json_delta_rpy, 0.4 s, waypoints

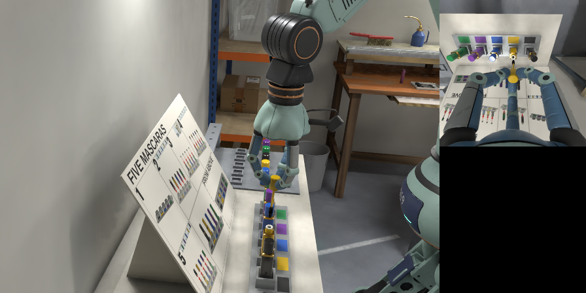R 405 277 193, 0 0 -100, 48 88 0, 13, tips 0 -13 146, 13 8 146, -13 7 146. Base. Camera 430 977 559, 10 -91 -41, -99 -13 4

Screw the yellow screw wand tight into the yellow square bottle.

{"arm": {"position": {"x": -1.0, "y": -0.9, "z": -26.7}, "grip": 0.00, "thumb": {"thumb_x": 0.0, "thumb_y": 8.4, "thumb_z": -4.2}, "index": {"index_x": -11.9, "index_y": -5.4, "index_z": -6.1}, "middle": {"middle_x": 11.5, "middle_y": -6.8, "middle_z": -6.1}}, "base": {"forward": -0.1, "left": 0.0, "turn_left": 0.0}}
